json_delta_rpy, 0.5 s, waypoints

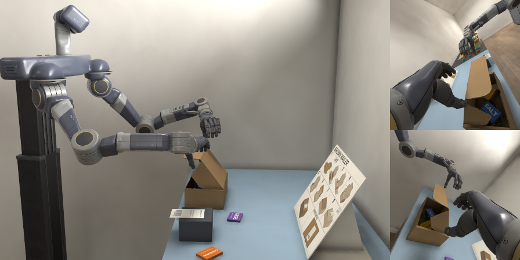R 599 -92 1075, 6 57 -82, 7 82 57, 66, tips 15 6 125, 21 87 125, 4 88 125, -12 88 122, -27 90 109. L 599 165 1090, 19 -51 -84, -32 78 -54, 81, tips 15 1 125, 21 -94 126, 4 -94 126, -13 -94 122, -28 -96 107. Base. Camera 918 -1586 1486, -21 96 -20, 98 21 -1

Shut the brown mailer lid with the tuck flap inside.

{"right": {"position": {"x": -10.7, "y": -16.9, "z": -35.4}, "rotation": {"roll": -0.6, "pitch": 0.3, "yaw": 0.1}, "grip": 0.57, "thumb": {"thumb_x": 0.1, "thumb_y": 9.0, "thumb_z": 0.1}, "index": {"index_x": 0.0, "index_y": -6.9, "index_z": 0.0}, "middle": {"middle_x": 0.0, "middle_y": -4.9, "middle_z": 0.0}, "ring": {"ring_x": 0.0, "ring_y": -8.3, "ring_z": 0.0}, "little": {"little_x": 0.1, "little_y": -7.8, "little_z": 0.6}}, "left": {"position": {"x": -5.2, "y": -25.1, "z": 25.3}, "rotation": {"roll": 10.3, "pitch": 5.4, "yaw": 17.9}, "thumb": {"thumb_x": 0.1, "thumb_y": 0.1, "thumb_z": 0.0}, "index": {"index_x": 0.0, "index_y": -0.2, "index_z": 0.0}, "middle": {"middle_x": 0.0, "middle_y": -0.2, "middle_z": 0.0}, "ring": {"ring_x": 0.0, "ring_y": -0.2, "ring_z": 0.0}, "little": {"little_x": 0.0, "little_y": 0.0, "little_z": 0.1}}, "base": {"forward": 0.3, "left": -0.3, "turn_left": 0.0}}
